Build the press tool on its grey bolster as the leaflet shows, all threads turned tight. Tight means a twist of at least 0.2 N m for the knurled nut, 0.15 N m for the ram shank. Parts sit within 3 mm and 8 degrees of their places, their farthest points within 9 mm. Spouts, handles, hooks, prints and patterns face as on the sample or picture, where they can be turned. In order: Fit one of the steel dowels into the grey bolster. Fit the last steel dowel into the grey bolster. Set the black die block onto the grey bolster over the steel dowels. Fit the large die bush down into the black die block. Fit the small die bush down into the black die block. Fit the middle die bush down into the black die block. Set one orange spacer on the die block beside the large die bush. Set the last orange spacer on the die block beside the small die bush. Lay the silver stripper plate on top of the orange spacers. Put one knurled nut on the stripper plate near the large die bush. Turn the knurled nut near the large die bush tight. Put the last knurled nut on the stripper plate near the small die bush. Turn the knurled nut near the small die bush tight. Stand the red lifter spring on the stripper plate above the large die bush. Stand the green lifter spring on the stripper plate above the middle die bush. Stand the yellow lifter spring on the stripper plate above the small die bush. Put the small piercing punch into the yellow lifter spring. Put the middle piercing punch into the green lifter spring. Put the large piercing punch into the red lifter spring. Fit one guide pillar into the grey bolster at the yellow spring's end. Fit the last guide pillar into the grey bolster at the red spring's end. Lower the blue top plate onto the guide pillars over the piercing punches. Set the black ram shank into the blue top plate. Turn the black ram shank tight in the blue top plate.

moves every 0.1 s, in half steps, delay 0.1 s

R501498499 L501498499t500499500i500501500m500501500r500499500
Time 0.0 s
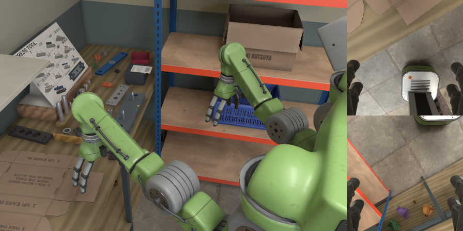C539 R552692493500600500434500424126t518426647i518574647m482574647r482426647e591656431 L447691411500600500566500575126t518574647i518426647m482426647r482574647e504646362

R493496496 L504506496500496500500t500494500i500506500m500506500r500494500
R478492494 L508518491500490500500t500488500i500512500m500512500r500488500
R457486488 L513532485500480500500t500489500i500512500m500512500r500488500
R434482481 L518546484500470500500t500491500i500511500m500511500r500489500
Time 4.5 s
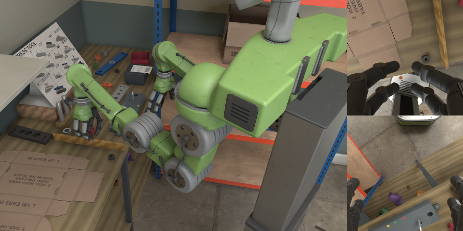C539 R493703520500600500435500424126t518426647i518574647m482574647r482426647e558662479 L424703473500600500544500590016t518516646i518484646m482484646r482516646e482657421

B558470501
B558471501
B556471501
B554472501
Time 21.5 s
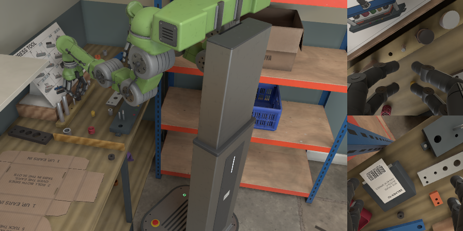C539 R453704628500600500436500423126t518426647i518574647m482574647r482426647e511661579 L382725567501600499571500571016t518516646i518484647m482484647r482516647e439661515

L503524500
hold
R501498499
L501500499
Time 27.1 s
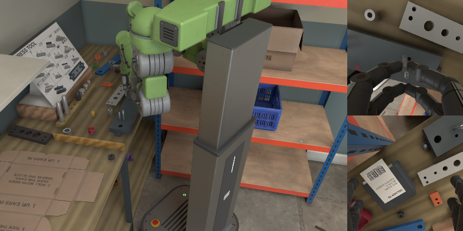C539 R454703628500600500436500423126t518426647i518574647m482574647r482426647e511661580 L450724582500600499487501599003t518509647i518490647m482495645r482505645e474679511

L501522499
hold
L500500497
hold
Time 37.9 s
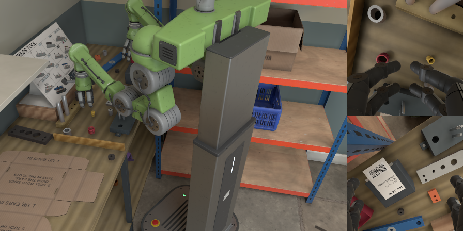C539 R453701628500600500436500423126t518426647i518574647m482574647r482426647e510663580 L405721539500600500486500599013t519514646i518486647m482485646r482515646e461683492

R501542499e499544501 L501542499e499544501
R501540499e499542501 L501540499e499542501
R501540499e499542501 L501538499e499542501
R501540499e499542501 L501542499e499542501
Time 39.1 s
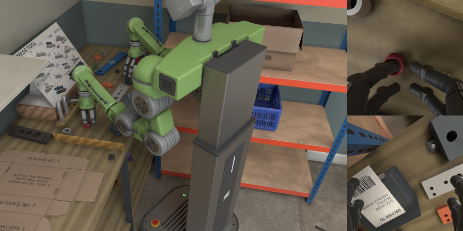C539 R453724628500600500436500423126t518426647i518574647m482574647r482426647e510686581 L405744539500600500486500599013t519514646i518486647m482485646r482515646e461705492

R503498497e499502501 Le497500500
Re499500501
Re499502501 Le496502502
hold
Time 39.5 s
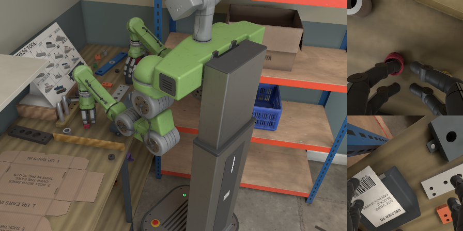C539 R453724627500600500436500423126t518426647i518574647m482574647r482426647e510686581 L405744539500600500486500599013t519514646i518486647m482485646r482515646e461705492

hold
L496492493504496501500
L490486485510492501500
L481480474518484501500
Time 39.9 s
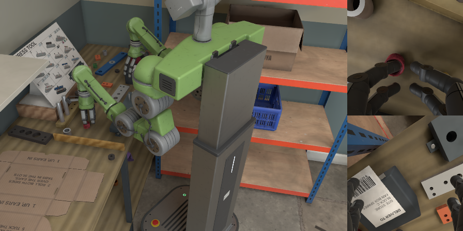C539 R453724628500600500436500423126t518426647i518574647m482574647r482426647e510686581 L404743539500600502484498599013t519514646i518486647m482485646r482515646e461706492

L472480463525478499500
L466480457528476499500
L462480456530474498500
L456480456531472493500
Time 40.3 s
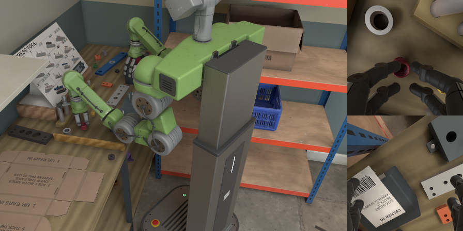C539 R453724627500600500436500423126t518426647i518574647m482574647r482426647e510686581 L398738532499598520469480593013t519514646i518486647m482485646r482515646e460710486

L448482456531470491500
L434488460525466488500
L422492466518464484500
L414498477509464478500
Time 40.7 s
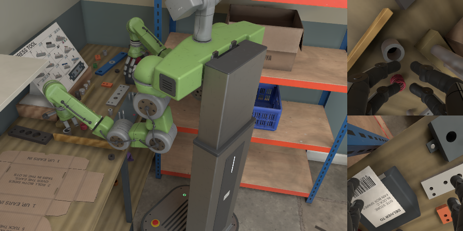C539 R453724627500600500436500423126t518426647i518574647m482574647r482426647e510686581 L383735523500591541443466575013t519514646i518486647m482485646r482515646e450713481

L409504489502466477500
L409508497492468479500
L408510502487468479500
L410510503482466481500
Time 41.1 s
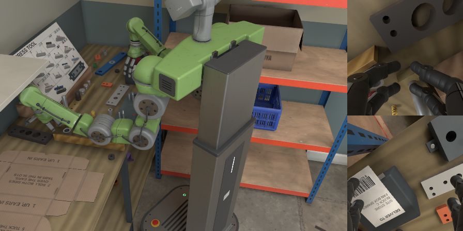C539 R453724627500600500436500423126t518426647i518574647m482574647r482426647e510686581 L363737521506592538422481559013t519514646i518486647m482485646r482515646e430706483

L412508500481462482500
L430498492480460487500
L451492485480460492500
L474498487484470496500
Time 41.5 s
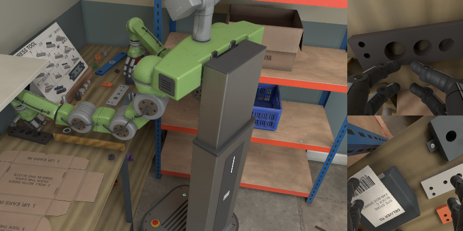C539 R453724627500600500436500423126t518426647i518574647m482574647r482426647e510686580 L347738519509596528407498536013t519514647i518486647m482485646r482515646e416695486

L490506490490482499500
L498506496496492502500
hold
hold
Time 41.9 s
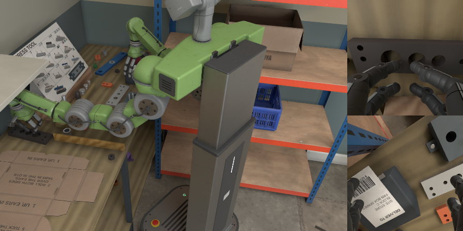C539 R453724627500600500436500423126t518426647i518574647m482574647r482426647e510686580 L345739518507597524404500528013t519514647i518486647m482485646r482515646e415694487

hold
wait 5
L504496501
L506496503
hold
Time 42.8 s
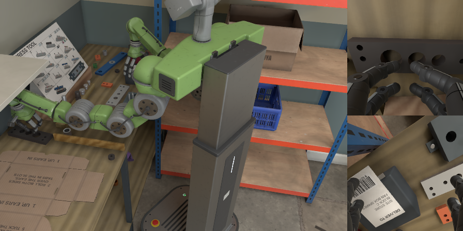C539 R453724627500600500436500423126t518426647i518574647m482574647r482426647e510686580 L345739518507597524404500528013t519514647i518486647m482485646r482515646e415695487

hold
L504498498
L504500498
L501508499
L501516499
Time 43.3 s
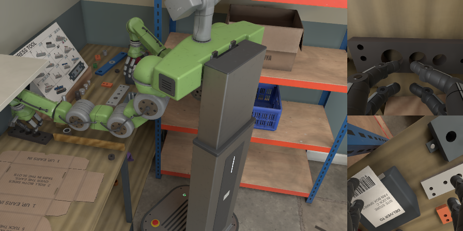C539 R453724627500600500436500423126t518426647i518574647m482574647r482426647e510686580 L346740518507597524404500528013t519514647i518486647m482485646r482515646e415695487

L503516500
L504514498
L504508493
L504504484
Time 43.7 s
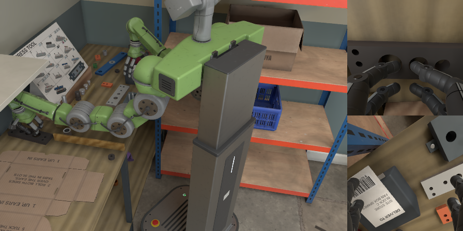C539 R453724627500600500436500423126t518426647i518574647m482574647r482426647e510686580 L346743518507597524404500528013t519514647i518486647m482485646r482515646e416697487

L505500477
L506498473
L506498473
L506498476
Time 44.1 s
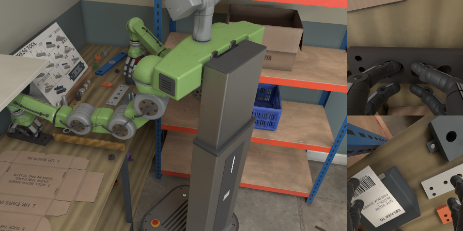C539 R453724627500600500436500423126t518426647i518574647m482574647r482426647e510686580 L346743513507597524404499529014t518515647i518486647m482486646r482515646e416698485

L504498484499498499500
hold
Lt500499500
Lt500499500
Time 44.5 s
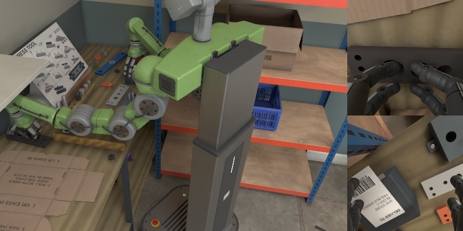C539 R453724627500600500436500423126t518426647i518574647m482574647r482426647e510686580 L346743511507597524404500528013t518515647i518486647m482486646r482515646e417698483

hold
L504490501
L504480501
L504476501
L504478501
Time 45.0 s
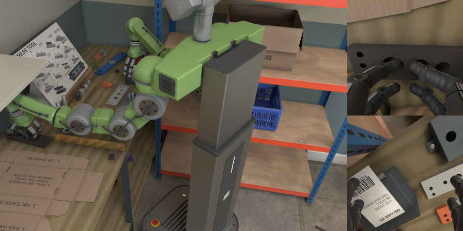C539 R453724627500600500436500423126t518426647i518574647m482574647r482426647e510686580 L346741511507597524404500528013t518514647i518486647m482486646r482515646e417697483

L504484501
hold
hold
hold
L500496497497494500500t500506500i500494500m500495500r500505500
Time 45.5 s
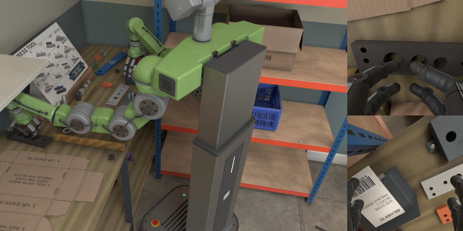C539 R453724627500600500436500423126t518426647i518574647m482574647r482426647e510686580 L347739511507597524404500528013t518514647i518486647m482486646r482515646e416696483

L498494493496484499500t500511500i500489500m500489500r500511500
L495494490494468497500t500516500i500484500m500484500r500515500
L493496488493456496500t500517500i500482500m500482500r500518500
L491498486490448496500t500517500i500481500m500481500r500519500
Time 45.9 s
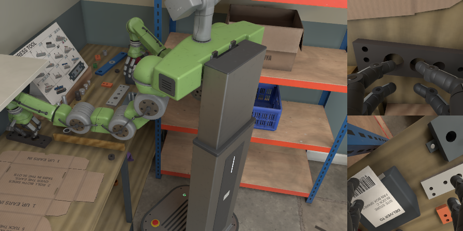C539 R453724627500600500436500423126t518426647i518574647m482574647r482426647e510686580 L345738510506597522401502516032t518525647i518476647m482476647r482524646e416696483

L491502486490444496500t500517500i500481500m500481500r500519500
L491504489489444498500t500515500i500484500m500483500r500517500
L493504493489444498500m500489500r500511500
L494502500487444496500
